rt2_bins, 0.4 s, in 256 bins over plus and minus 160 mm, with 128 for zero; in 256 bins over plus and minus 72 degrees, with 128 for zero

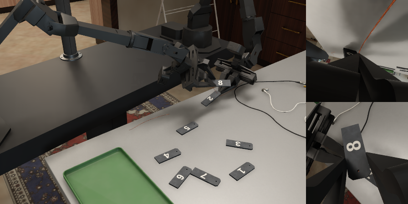R 369 158 90, 38 67 -64, 61 -70 -37, 24. L 366 221 26, -1 -85 -52, 100 0 -1, 0. Camera 824 -529 535, -61 58 -54, 69 72 0

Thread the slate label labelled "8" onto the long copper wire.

0 128 128 127 128 128 128 203 128 128 128 128 128 128 255
